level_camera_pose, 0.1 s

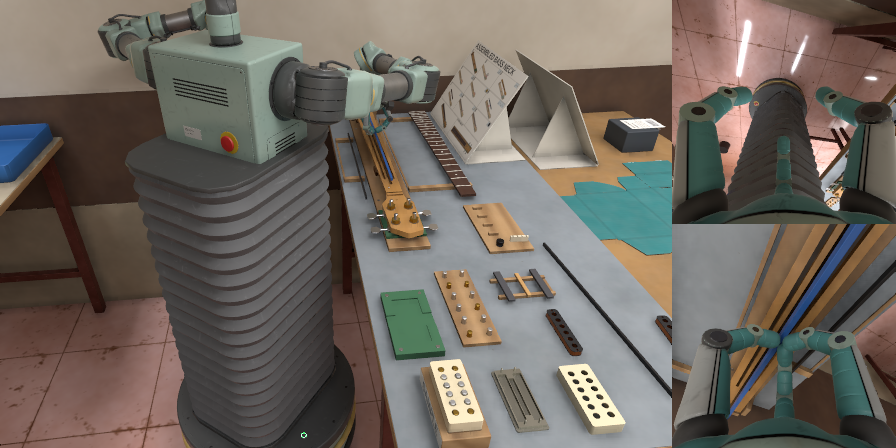R 104 644 1517, 7 100 3, -99 7 -8, 2, tips 0 -14 133, 6 4 132, -5 4 132. L -354 521 1572, 1 100 0, 68 0 74, 80, tips 0 48 147, 42 -24 146, -41 -24 146. Base. Camera 709, -1 55 84, 100 2 0
R526661629507600503401507492002t500500500i500500500m500500500 L411630643501600500568500574080t500500500i500500500m500500500 B500500500

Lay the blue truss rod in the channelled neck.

R526661629507600503401508492000t500511493i488492488m512492489
